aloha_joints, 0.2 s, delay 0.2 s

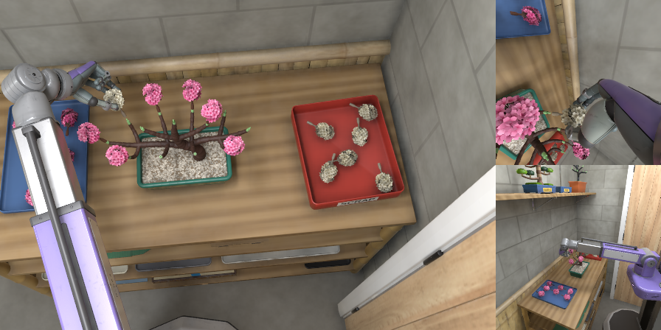R joints 1 97 158 -41 -82 -11, 703 -156 1007, -40 -65 -64, 91 -22 -34, 39, tips 15 19 122, 24 72 123, 6 72 123, -8 28 68, -17 30 58. Torso joints 601. Base. Camera 9 -212 2053, 36 -15 -92, -39 -92 0
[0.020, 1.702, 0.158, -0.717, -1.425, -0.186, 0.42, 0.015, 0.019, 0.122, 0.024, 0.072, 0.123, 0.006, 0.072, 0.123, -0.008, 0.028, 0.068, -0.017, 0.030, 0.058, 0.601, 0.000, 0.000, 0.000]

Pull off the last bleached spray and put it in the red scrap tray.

[0.018, 1.718, 0.164, -0.717, -1.438, -0.196, 0.26, 0.019, 0.059, 0.105, 0.022, 0.050, 0.117, 0.006, 0.050, 0.114, -0.008, 0.028, 0.064, -0.017, 0.031, 0.057, 0.601, 0.000, 0.000, 0.000]
